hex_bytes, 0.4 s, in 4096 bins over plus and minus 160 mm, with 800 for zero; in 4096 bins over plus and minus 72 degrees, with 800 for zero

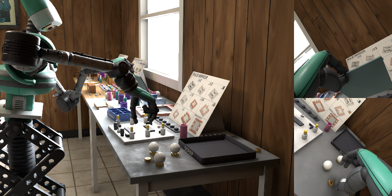R -16 307 1173, 0 100 0, 90 0 44, 43, tips 15 18 124, 24 76 126, 6 76 125, -10 40 66, -21 39 60. L -75 180 1553, 68 67 29, -57 74 -36, 0, tips 15 -35 123, 23 -47 125, 6 -48 125, -10 -43 56, -22 -41 51. Base. Camera 1222, 0 19 98, 100 1 0

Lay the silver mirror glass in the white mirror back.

8008008008008008008CD80080080080080080080080080080080080080080080098FA88A4C7F684B842FED800800800800800800800800800800800800800800800800800800
